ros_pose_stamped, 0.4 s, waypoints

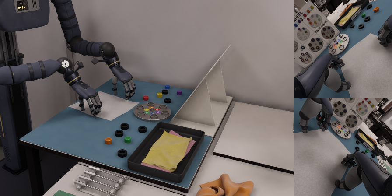R 447 20 14, 1 0 -100, 97 24 1, 55, tips 15 12 124, 21 81 125, 4 81 125, -13 83 121, -27 84 109. L 476 204 30, -3 0 -100, -100 4 3, 55, tips 15 -12 125, 21 -82 125, 4 -82 125, -13 -83 122, -27 -84 109. Base. Camera 1391 -921 670, -51 75 -41, 82 57 2
right_pose: {position: {x: 0.4468, y: 0.0204, z: 0.0144}, orientation: {x: 0.615, y: 0.789, z: 0.003, w: 0.002}}
right_gripper: {position: 0.0549}
right_thumb: {thumb_x: 0.0148, thumb_y: 0.0115, thumb_z: 0.1242}
right_index: {index_x: 0.0211, index_y: 0.0813, index_z: 0.1253}
right_middle: {middle_x: 0.0037, middle_y: 0.0815, middle_z: 0.1253}
right_ring: {ring_x: -0.0126, ring_y: 0.0828, ring_z: 0.1213}
right_little: {little_x: -0.0273, little_y: 0.0844, little_z: 0.1093}
left_pose: {position: {x: 0.4759, y: 0.2039, z: 0.0299}, orientation: {x: 0.692, y: -0.722, z: -0.012, w: 0.010}}
left_gripper: {position: 0.0553}
left_thumb: {thumb_x: 0.0151, thumb_y: -0.0119, thumb_z: 0.1245}
left_index: {index_x: 0.0208, index_y: -0.0823, index_z: 0.1254}
left_middle: {middle_x: 0.0040, middle_y: -0.0821, middle_z: 0.1254}
left_ring: {ring_x: -0.0126, ring_y: -0.0828, ring_z: 0.1216}
left_little: {little_x: -0.0274, little_y: -0.0840, little_z: 0.1090}
base: {forward: 0.0000, left: 0.0000, turn_left: 0.000}

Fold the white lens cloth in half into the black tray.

right_pose: {position: {x: 0.4468, y: 0.0203, z: 0.0094}, orientation: {x: 0.616, y: 0.788, z: 0.004, w: 0.002}}
right_gripper: {position: 0.0554}
right_thumb: {thumb_x: 0.0158, thumb_y: 0.0123, thumb_z: 0.1244}
right_index: {index_x: 0.0211, index_y: 0.0815, index_z: 0.1253}
right_middle: {middle_x: 0.0047, middle_y: 0.0846, middle_z: 0.1253}
right_ring: {ring_x: -0.0126, ring_y: 0.0828, ring_z: 0.1212}
left_pose: {position: {x: 0.4756, y: 0.2028, z: 0.0285}, orientation: {x: 0.692, y: -0.722, z: -0.012, w: 0.010}}
left_gripper: {position: 0.0550}
left_thumb: {thumb_x: 0.0151, thumb_y: -0.0120, thumb_z: 0.1237}
left_index: {index_x: 0.0211, index_y: -0.0827, index_z: 0.1255}
left_middle: {middle_x: 0.0040, middle_y: -0.0819, middle_z: 0.1254}
left_little: {little_x: -0.0275, little_y: -0.0847, little_z: 0.1092}
